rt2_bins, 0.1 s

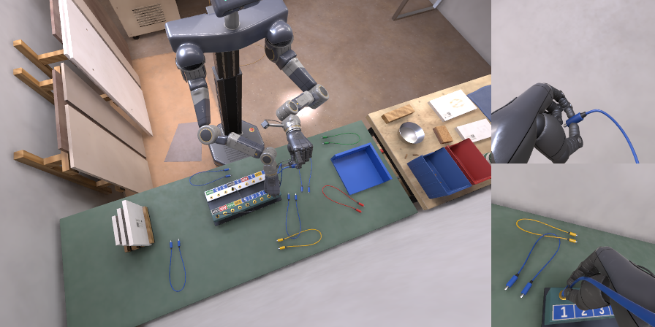R 682 18 988, 11 23 -97, 93 -38 2, 0, tips 14 38 125, 16 56 126, 7 43 72, -10 40 64, -21 40 58. L 688 38 1347, 81 -16 -57, -57 4 -82, 1, tips 18 -35 106, 19 -56 107, 6 -45 63, -10 -43 56, -22 -42 51. Base. Camera 875 -243 2131, -32 13 -94, 34 94 1

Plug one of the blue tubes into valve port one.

0 128 128 128 128 128 128 255 128 128 128 128 128 128 128 128 128 128 128 128 128 128 128 128 128 128 128 128 128 255 128 128 128 128 128 128 128 128 128 128 128 128 128 128 128 128 128 128
